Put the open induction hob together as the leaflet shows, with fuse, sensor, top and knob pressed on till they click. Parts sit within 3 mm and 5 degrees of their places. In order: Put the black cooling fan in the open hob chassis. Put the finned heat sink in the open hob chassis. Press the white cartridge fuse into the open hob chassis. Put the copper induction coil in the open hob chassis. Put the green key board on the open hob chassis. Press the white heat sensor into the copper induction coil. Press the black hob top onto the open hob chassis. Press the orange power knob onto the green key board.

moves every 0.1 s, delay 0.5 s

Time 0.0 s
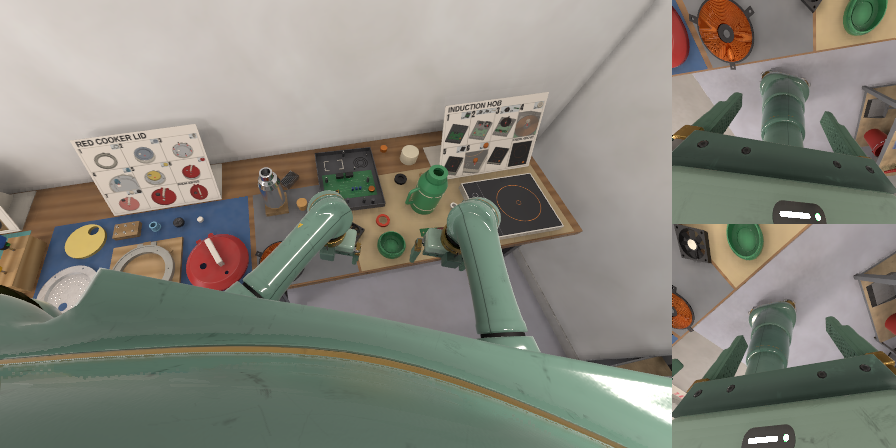C562 R562669313499600500598501483110e565611240 L497672318500600500598500482110e454611260

hold
Le493500506
Le482499515
L500499500e476497522
Le475495526
Le476492528
Le478490529
Le480488530
Le483486530
Le486483530
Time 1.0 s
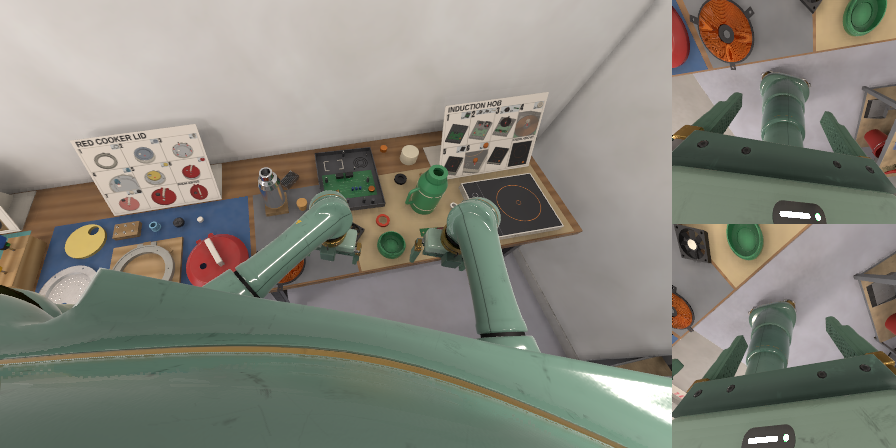C562 R562669313499600500598501483110e565611240 L497672318500600501598500482110e447610266

Le489482529
Re506499500 L499500499e492484524
Re520498501 Le496490514
Re532495503
Re536493505
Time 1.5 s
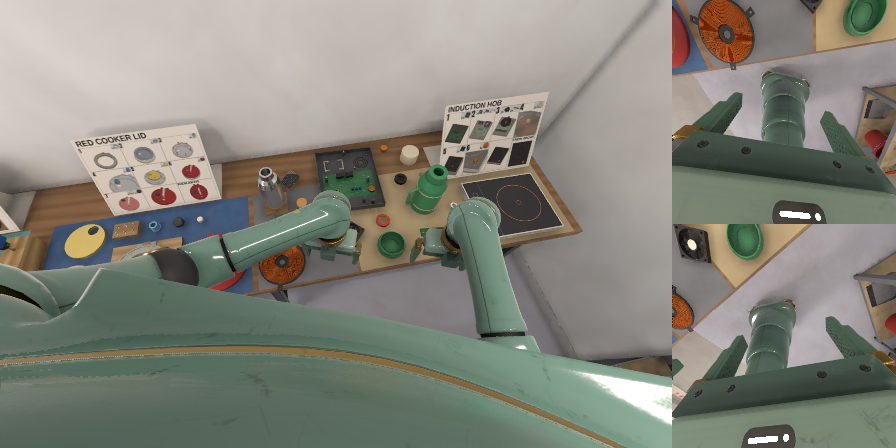C562 R562668313499600500598501483110e565611240 L498672318500600501598501482110e436605281

Re536491507
Re536488509
Re534485511
Re532483513
Re529483514
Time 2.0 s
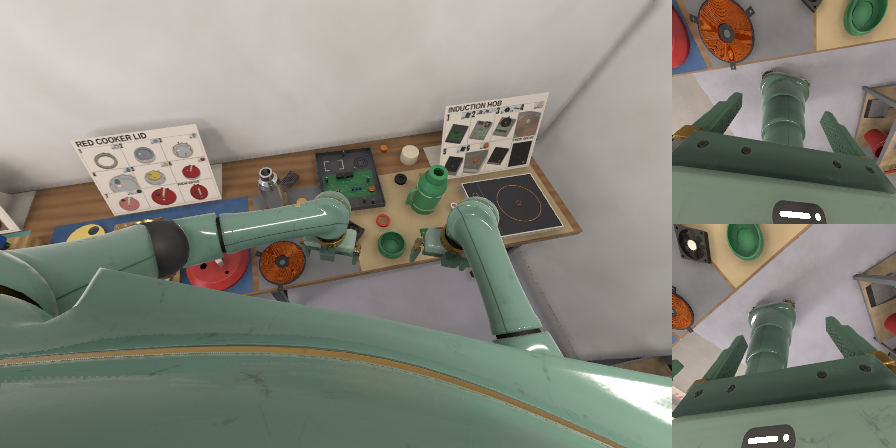C562 R562669313500600500598500483110e573610241 L497673318500600501598500482110e433598290

R501495498500498501500e527482513 L500495500
R503483495500491501500e524485506 L500482500
R505470492500482501500 L500468500
R506460489499475500500 L500456500
R507452488499472500500 L500448499
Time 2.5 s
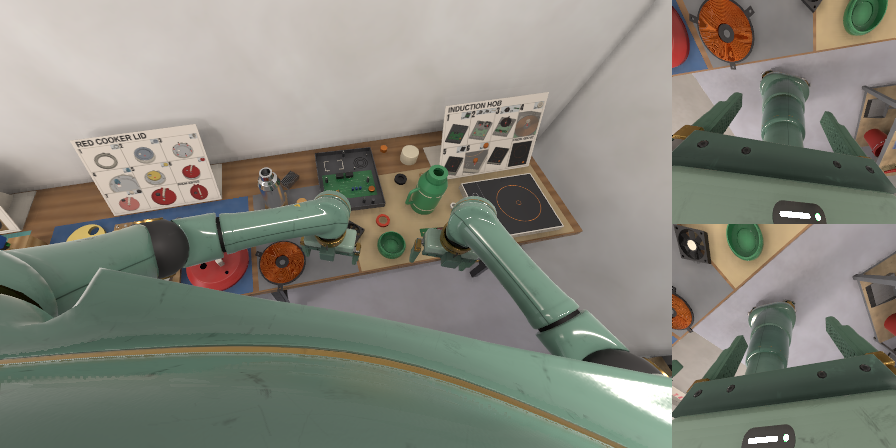C562 R562669313500600500598500483110e591604247 L497673318500600501598500482110e433598290

R507449487499470500500 L500445500
R508449487499469500500 L500446500
R508451488499470500500 L500447500
R507453488499472500500 L500449500
R505461490499477500500 L500458500
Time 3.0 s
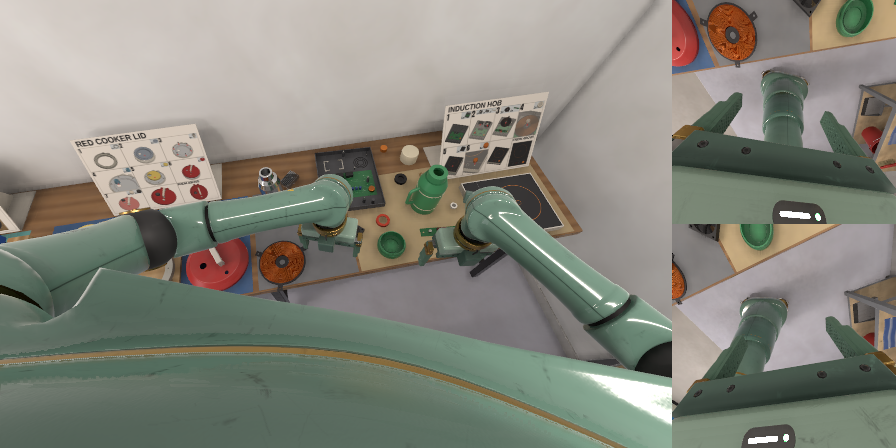C562 R564654309500600500599500512110e605595249 L497657318500600501598500482110e429596293

R504472493499483500500 L500469500
R502486496499491500500 L500485500
hold
hold
hold
